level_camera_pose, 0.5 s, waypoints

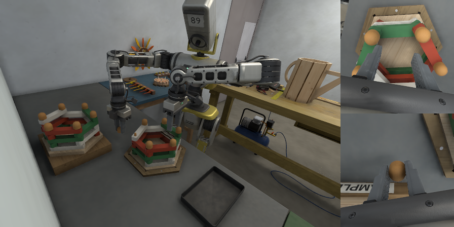R -204 486 689, 0 100 0, 84 0 -53, 25. L 46 376 592, 0 100 0, -53 0 -85, 50. Base. Camera 553, 4 48 88, 100 -9 0
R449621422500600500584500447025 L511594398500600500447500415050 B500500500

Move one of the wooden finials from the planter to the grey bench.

R447635425500600500584500446050 L519595408500600501447501415050
